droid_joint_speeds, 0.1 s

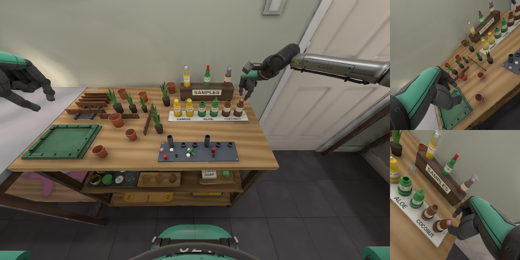R joints 107 48 -107 83 -97 47 -155, 643 -221 122, 0 -1 -100, 96 27 0, 12, tips 15 28 124, 15 66 126, 7 44 70, -10 40 64, -21 40 58. L joints 102 102 -69 126 95 -76 16, 392 370 274, 0 0 -100, -98 18 0, 11, tips 14 -29 124, 15 -66 125, 7 -43 74, -10 -40 66, -21 -39 60. Torso joints 252. Base. Head 0 42. Camera 133 0 463, 66 0 -75, 0 -100 0

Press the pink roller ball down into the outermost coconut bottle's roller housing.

[0.00, 0.00, 0.00, 0.00, 0.00, 0.00, 0.00, 0.92, -0.001, 0.033, 0.000, 0.001, -0.049, 0.000, -0.010, -0.001, 0.027, 0.000, -0.003, 0.012, 0.002, -0.014, 0.011, 0.00, 0.00, 0.00, 0.00, 0.00, 0.00, 0.00, 0.88, 0.000, 0.000, 0.000, 0.000, 0.000, 0.000, 0.000, 0.000, 0.000, 0.000, 0.000, 0.000, 0.000, 0.000, 0.000, 0.000, 0.000, 0.000, 0.00, 0.00, 0.00]
